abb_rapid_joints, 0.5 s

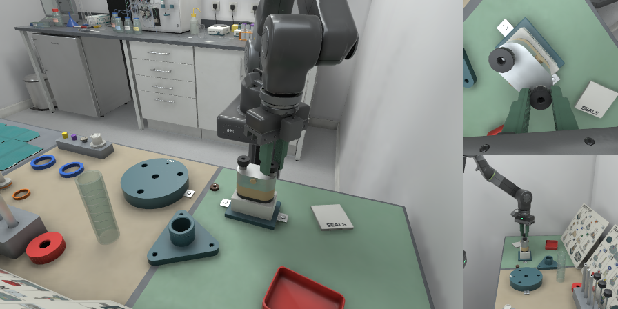R joints -25 35 91 0 54 151, 513 136 984, -1 0 -100, -81 59 0, 23. Torso joints 500. Base. Camera 940 200 1279, -80 -27 -54, -34 94 2
MoveAbsJ [-24.7,35.1,90.9,-0.1,54.2,151.0], vmax, fine, tool0;
g_MoveTo 23.3;
Set_torso [499.6];
Set_base [0.0,0.0,0.0];

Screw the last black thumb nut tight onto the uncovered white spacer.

MoveAbsJ [-24.7,35.1,90.9,0.0,54.3,167.6], vmax, fine, tool0;
g_MoveTo 38.3;
